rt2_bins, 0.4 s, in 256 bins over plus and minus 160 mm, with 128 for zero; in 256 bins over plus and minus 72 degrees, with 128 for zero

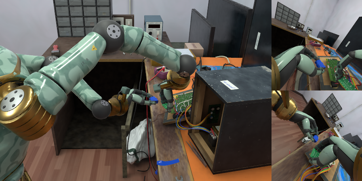R 501 -189 95, 5 -3 -100, 53 85 0, 20, tips 13 21 104, 18 54 105, 4 54 105. L 513 -113 84, 77 -57 -29, -60 -80 -2, 16, tips 13 -20 104, 12 -59 105, 5 -38 53. Camera -71 -603 517, 64 62 -47, 70 -72 0

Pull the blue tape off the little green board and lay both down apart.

0 99 97 98 129 131 137 238 127 128 128 128 128 128 128 128 128 155 140 105 130 131 123 254 128 128 128 128 128 128 128 128 128
